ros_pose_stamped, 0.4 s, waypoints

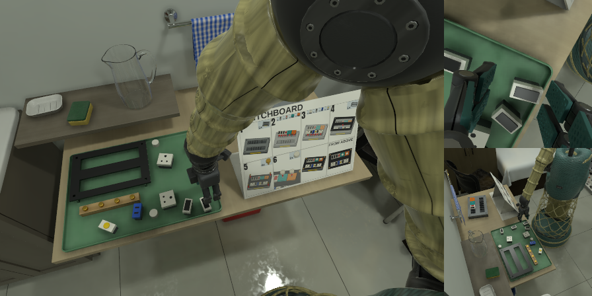R 587 -188 97, 0 0 -100, -83 56 0, 60. Base. Camera 367 64 800, 31 -47 -82, -83 -55 0
pose: {position: {x: 0.5872, y: -0.1878, z: 0.0971}, orientation: {x: 0.470, y: -0.883, z: 0.001, w: 0.002}}
gripper: {position: 0.0600}
base: {forward: 0.0000, left: 0.0000, turn_left: 0.000}

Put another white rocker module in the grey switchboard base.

pose: {position: {x: 0.5751, y: -0.1747, z: 0.0838}, orientation: {x: 0.471, y: -0.882, z: -0.003, w: 0.004}}
base: {forward: -0.0001, left: 0.0000, turn_left: -0.001}
